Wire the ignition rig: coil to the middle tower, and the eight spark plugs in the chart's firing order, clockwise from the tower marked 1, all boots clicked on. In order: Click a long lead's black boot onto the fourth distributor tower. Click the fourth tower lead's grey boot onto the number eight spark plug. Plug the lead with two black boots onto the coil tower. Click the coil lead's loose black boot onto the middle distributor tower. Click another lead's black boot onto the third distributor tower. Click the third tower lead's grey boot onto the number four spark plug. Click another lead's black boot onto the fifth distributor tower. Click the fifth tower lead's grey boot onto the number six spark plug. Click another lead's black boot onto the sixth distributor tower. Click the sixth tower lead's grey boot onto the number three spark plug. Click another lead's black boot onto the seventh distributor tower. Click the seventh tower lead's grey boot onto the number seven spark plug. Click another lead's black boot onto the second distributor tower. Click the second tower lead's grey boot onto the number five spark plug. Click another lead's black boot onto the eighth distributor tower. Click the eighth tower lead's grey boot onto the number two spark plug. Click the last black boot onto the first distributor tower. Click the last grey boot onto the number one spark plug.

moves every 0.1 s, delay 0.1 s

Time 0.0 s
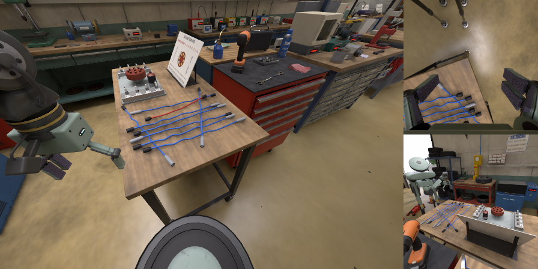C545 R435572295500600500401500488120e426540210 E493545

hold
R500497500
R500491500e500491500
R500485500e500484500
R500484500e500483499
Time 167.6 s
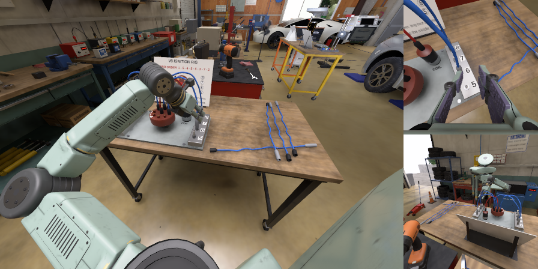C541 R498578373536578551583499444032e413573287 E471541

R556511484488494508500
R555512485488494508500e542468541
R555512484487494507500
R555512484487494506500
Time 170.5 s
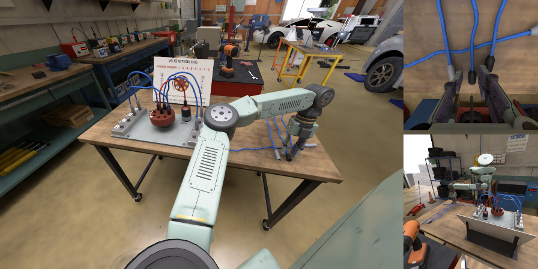C541 R597612354497599486598500481032e514559331 E471541

R500503500
hold
R500500500
hold
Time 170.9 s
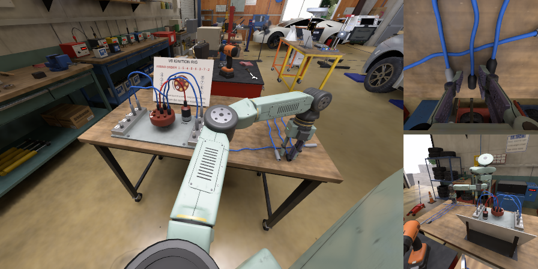C541 R597614354497599486598500481032e513560331 E471541

hold
R500499500500500500467
hold
R500500500
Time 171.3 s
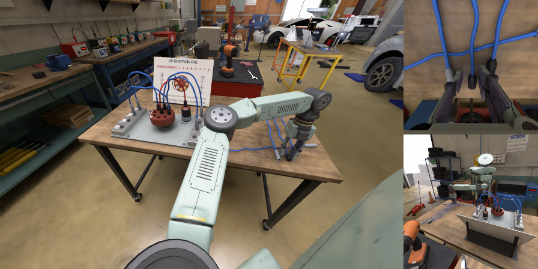C541 R597614354497599486598500481031e513560331 E471541

hold
hold
hold
R500500500
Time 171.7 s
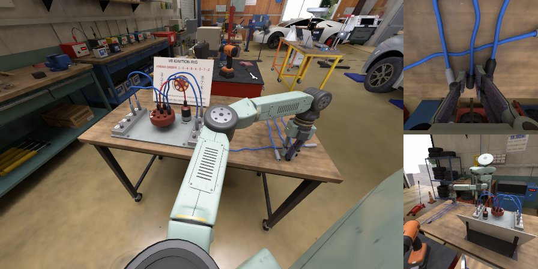C541 R597614354497599486598500481018e513560331 E471541

R500495501
R500489502
R501480504
R501474505
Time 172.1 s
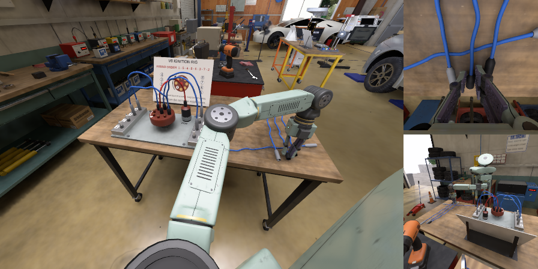C541 R597612354497599486598500481018e514559331 E471541

R501477505
R501485503
R501494501
hold
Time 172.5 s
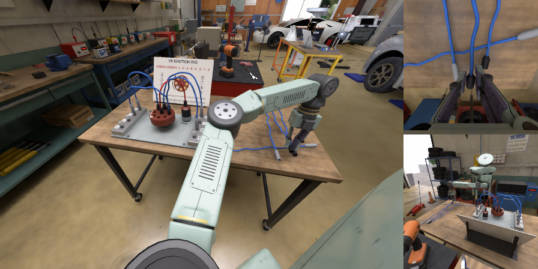C541 R597603356497599486598500481018e516555330 E471541

R500500500
hold
R499499501501501499500
R499494504502503499500
R498486509505505499500
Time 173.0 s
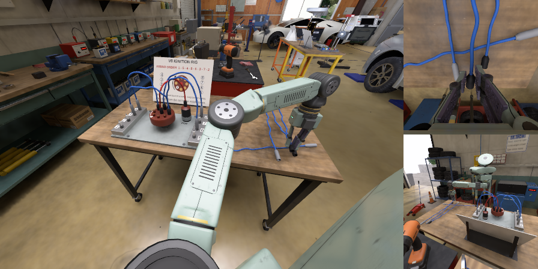C541 R597602356498599487598500480018e516554330 E471541

R496474516509508498500
R494464523513512497500
R492456528517516495500
R490450530518518493500
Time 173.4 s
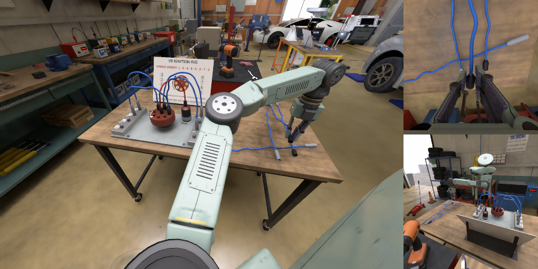C541 R595592363500600500595500468018e514548328 E471541

R488446527518517491500
R486447523517516491500e467489500
R482445519517516490500e465498504
R480447515515514489500e463502503
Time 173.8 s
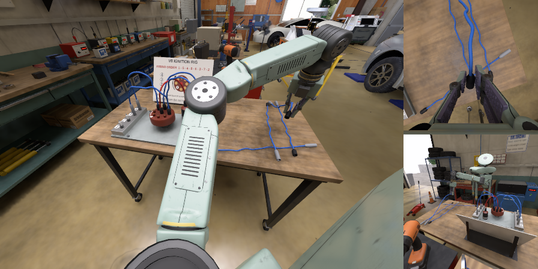C541 R590568375515596525583502445018e502539327 E471541

R476446512514513489500
R472446509513513488500
R469450505513512488500e452495493
R465453504513512488500
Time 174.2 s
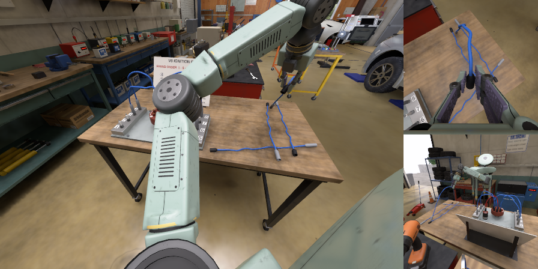C541 R579544380537584540570503429018e484537326 E471541

R461458501513513488500
R455465499514513487500
R450476496514512488500
R445486494513511489500
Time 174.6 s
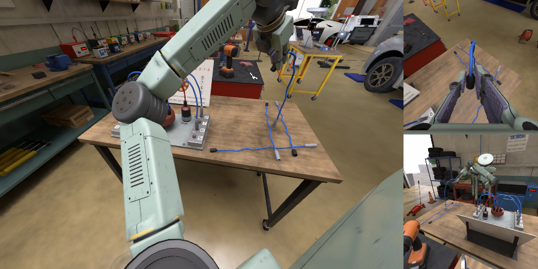C541 R562526380559566547557508418018e461542322 E471541

R444498493513511490500e450552489
R444509492512510491500e456558487
R444518493511509492500e461562483
R447523493509508493500e469560482
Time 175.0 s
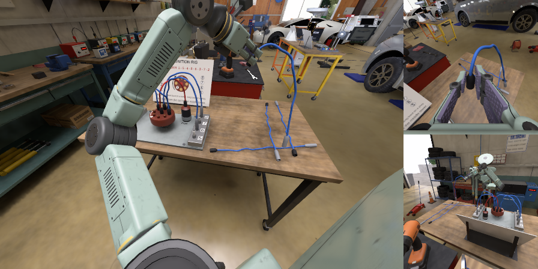C541 R537523377575546548545519413018e439563316 E471541

R447528493508508495500e477560480
R449530494507507496500
R451532496505506496500
R450535499504506496500
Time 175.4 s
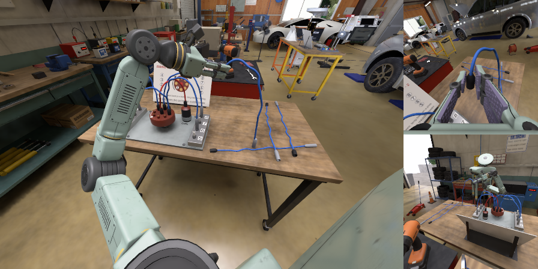C541 R514534373583532546538528412018e428589307 E471541

R451534502502505496500
R452535504499505496500
R451534508497504497500
R451532512495503497500
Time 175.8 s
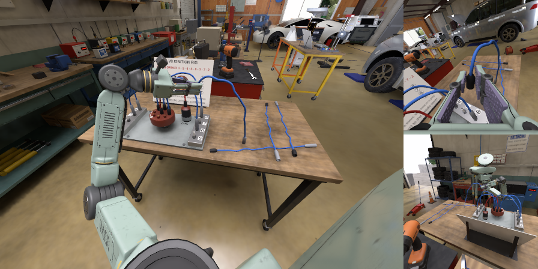C541 R491549374588524541534530411018e425608297 E471541

R453531517493503497500
R454529522490502497500
R455526527487502496500
R458523530486503496500
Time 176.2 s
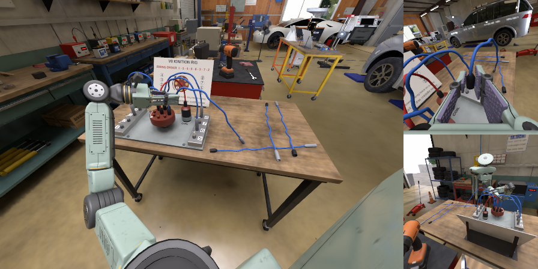C541 R469562381591522535531519407018e424610294 E471541

R465522530487503496500
R473522528488503496500
R484521520491502497500
R493520513495501498500
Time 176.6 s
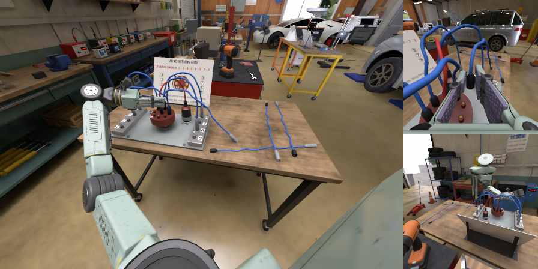C541 R452572393594521525526499404018e426599302 E471541

R498515506
R500510502499500500500
R501505501
hold
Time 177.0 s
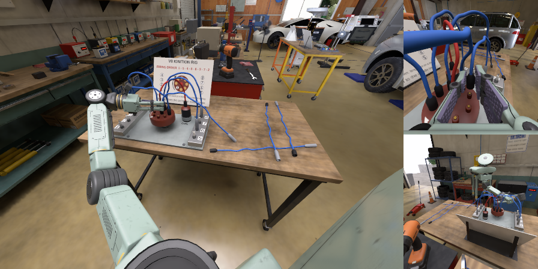C541 R450579396595520524525494403018e428598304 E471541

hold
hold
R500503499501500498500
R499507499502500497500
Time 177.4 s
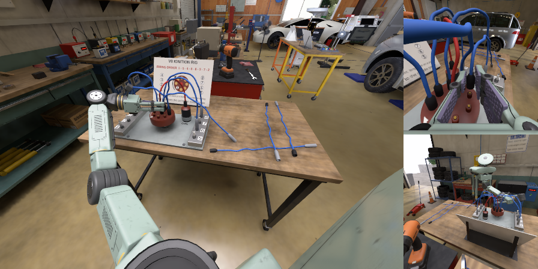C541 R450579396595520523525494403018e428598304 E471541

R499510500502500496500
R500510500501500497500
R501510500
R500510500
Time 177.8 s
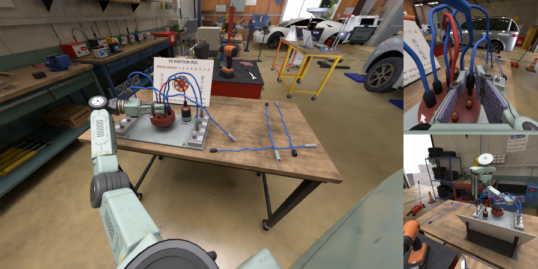C541 R450583396596515524525495403018e428602303 E471541

R500510500
R501509500500500501500
R501509500
R501511500
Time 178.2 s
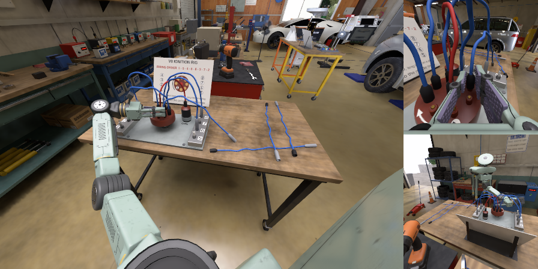C541 R450587396596515524525495403018e429604303 E471541

R501511500
R501512501
R501511501
hold
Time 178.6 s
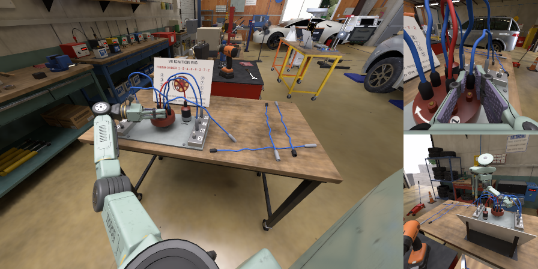C541 R450589396596515525525496403018e429606303 E471541

R501506501
R500504500
R500501500499501500500
R500498500
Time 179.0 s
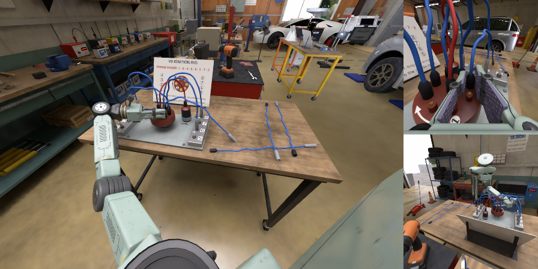C541 R450589396596515524525496403018e429606303 E471541

hold
hold
R500498500500500500510
R500498500500500500507
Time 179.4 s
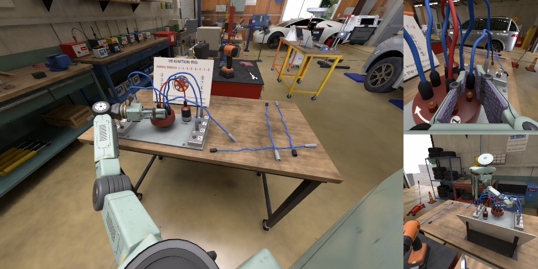C541 R450589396596515524525495403018e429605303 E471541

hold
hold
R499500500
R496498499
R491493497
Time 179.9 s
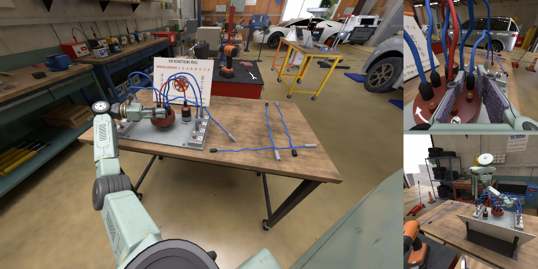C541 R450588396596515524525495403025e429605303 E471541

R485486495500499500500
R486479491500496502500e492498492
R492474484499491504500
R502475480499485506500
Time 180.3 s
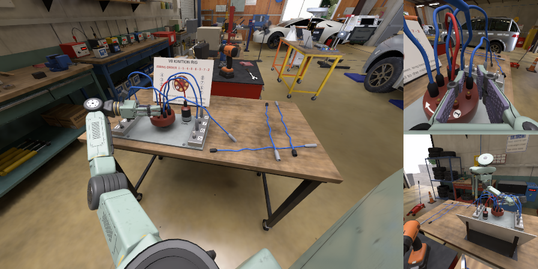C541 R445582393595516526527495404025e427602302 E471541

R514480479498482508500
R522486480497481508500
R529490481495478508500
R538493480493474510500
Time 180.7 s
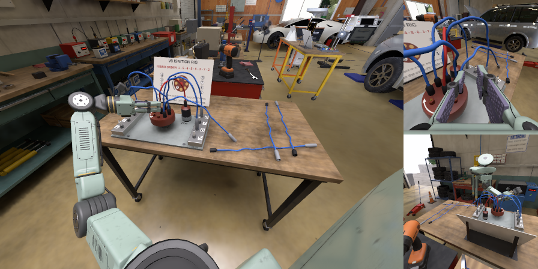C541 R450573385583528549552497414025e420612287 E471541

R545497482491473510500e490499481
R549501484489471509500e490484494
R552505487487470508500e491466510
R553508491485470506500e497450530
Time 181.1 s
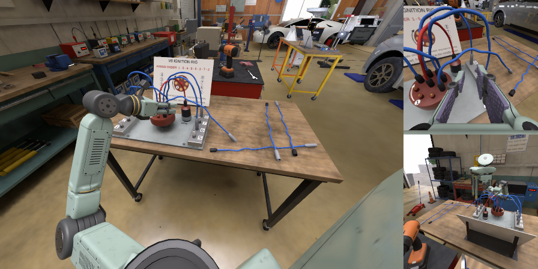C541 R469571377550547573583497444025e416611278 E471541

R553511494484470504500e509443548
R555515497483469502500
R554516499484468499500e537434561
R554517499485468498500e544421551
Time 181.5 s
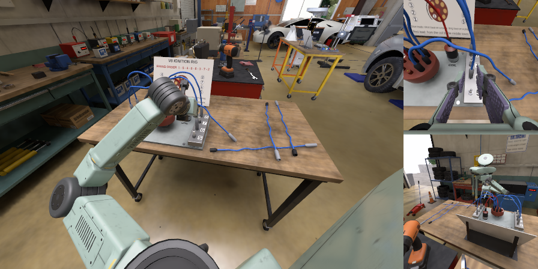C541 R493576374512567573599496488025e419588297 E471541

R553517500486468497500e552421542
R550518501488467495500e561434535
R549519501490466495500e567446529
R546517501493467496500e568468526
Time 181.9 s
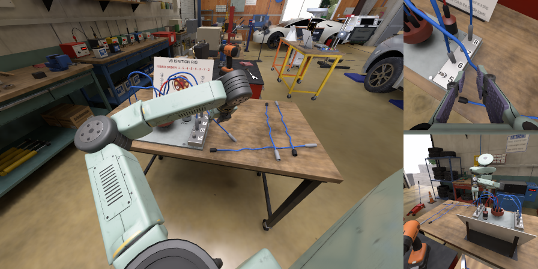C541 R516585375482581556592494538025e443555317 E471541

R544515500495466497500e569480522
R541515500496465498500e569491518
R537514500497467499500e564497513
R532512499498470501500e558498507
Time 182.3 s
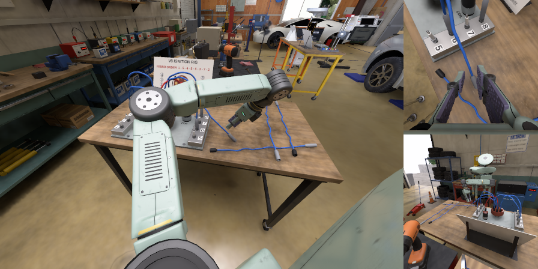C541 R538592375459586530554497584025e481545329 E471541

R525508498499475502500e548500503
R516506498499483502500e532498499
R508503499499491501500e519496498
R504501500500497500500e507497498
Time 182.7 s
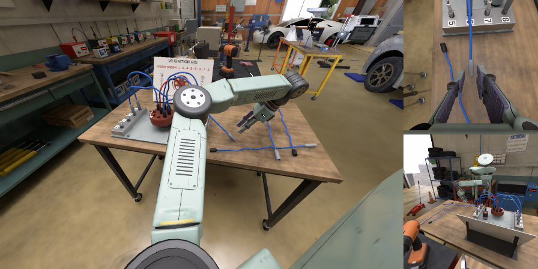C541 R547596375450586513525500597025e495544329 E471541

R501500500
hold
hold
R495505502500500499508
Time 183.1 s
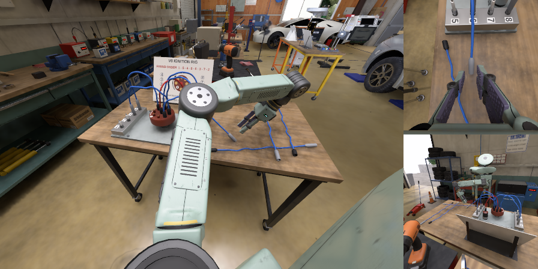C541 R548596375449585512522500597025e497543329 E471541

R490511503
R484519505500500499500
R481524506
R482523505500500499500
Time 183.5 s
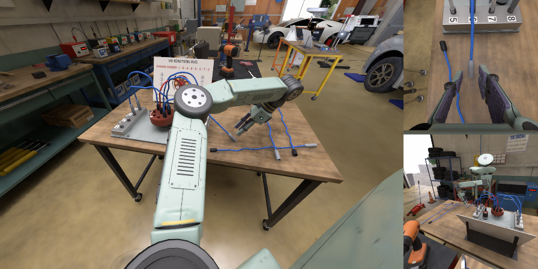C541 R544600376451586512522500597033e493545330 E471541

R488519503
R494512502
R497507501
hold
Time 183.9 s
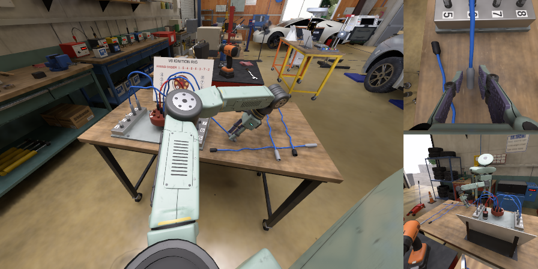C541 R538609378451586512522499597033e487548331 E471541

hold
R500500500
hold
R500500500499500500467
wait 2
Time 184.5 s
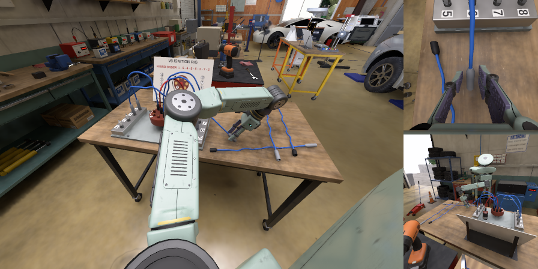C541 R538610378451587511522500597033e487549331 E471541

hold
hold
hold
hold
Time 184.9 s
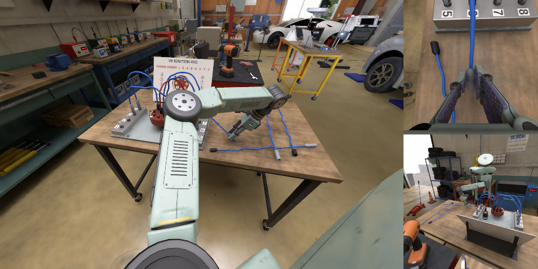C541 R538610378451587511522500597016e487549331 E471541

hold
R500499500
R499495500
R497489500
